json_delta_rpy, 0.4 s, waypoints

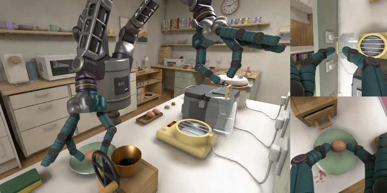R 643 -555 51, 45 -27 -85, -44 -90 6, 52, tips 0 -42 232, 37 140 226, 0 38 234, -37 140 226. L 954 -178 329, 50 -37 -78, -84 0 -54, 23, tips 0 27 232, 37 -164 207, 0 -25 235, -37 -164 207. Camera 1118 -776 436, -63 70 -33, 74 67 -1

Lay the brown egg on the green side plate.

{"right": {"position": {"x": 0.4, "y": 1.4, "z": -0.6}, "grip": 0.18, "thumb": {"thumb_x": 0.0, "thumb_y": 4.7, "thumb_z": -0.9}, "index": {"index_x": 0.0, "index_y": 2.7, "index_z": -1.4}, "middle": {"middle_x": 0.0, "middle_y": -7.1, "middle_z": -1.6}, "ring": {"ring_x": 0.0, "ring_y": 2.7, "ring_z": -1.4}}, "left": {"position": {"x": 1.6, "y": 1.6, "z": 0.0}, "rotation": {"roll": -0.1, "pitch": -0.2, "yaw": -0.2}, "thumb": {"thumb_x": 0.0, "thumb_y": 0.1, "thumb_z": 0.1}, "index": {"index_x": 0.0, "index_y": -0.1, "index_z": -0.1}, "middle": {"middle_x": 0.0, "middle_y": -0.6, "middle_z": -0.4}, "ring": {"ring_x": 0.0, "ring_y": -0.1, "ring_z": -0.1}}}
